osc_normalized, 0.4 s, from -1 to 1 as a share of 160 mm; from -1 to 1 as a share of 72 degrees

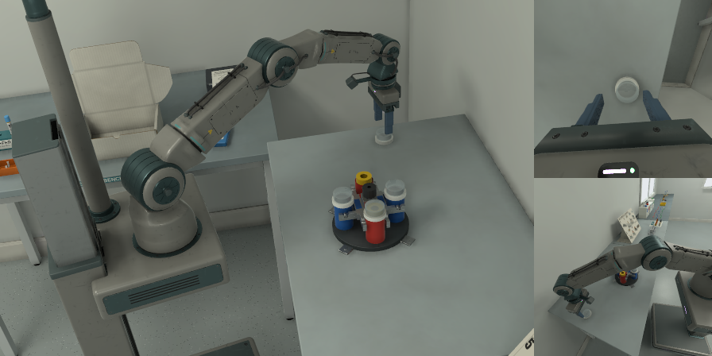R 714 222 913, 0 0 -100, 6 100 0, 66. Base. Camera 30 -1281 1976, 18 78 -60, 95 -30 -11

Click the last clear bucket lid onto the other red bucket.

[0.024, 0.045, -0.023, 0.000, 0.000, 0.000, -0.19, 0.000, 0.000, 0.000]
